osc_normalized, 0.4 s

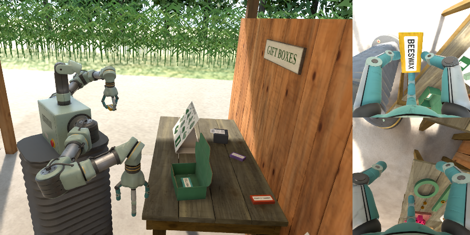R 61 -570 205, 0 0 -100, 50 -87 -1, 113, tips 0 -65 147, 56 32 147, -56 32 147. L 400 220 315, 8 9 -99, 94 34 10, 50, tips 0 32 146, 28 -17 147, -31 -17 146. Base. Camera -396 -1296 904, 63 69 -36, 75 -66 5

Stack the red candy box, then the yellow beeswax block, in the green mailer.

[0.005, 0.000, 0.000, 0.000, 0.000, 0.000, -0.60, 0.000, 0.000, 0.000, 0.000, 0.000, 0.000, 0.000, 0.000, 0.000, 0.004, 0.001, -0.001, 0.000, 0.000, 0.000, 0.50, 0.000, 0.000, 0.000, 0.000, 0.000, 0.000, 0.000, 0.000, 0.000, 0.013, -0.580, 0.311]
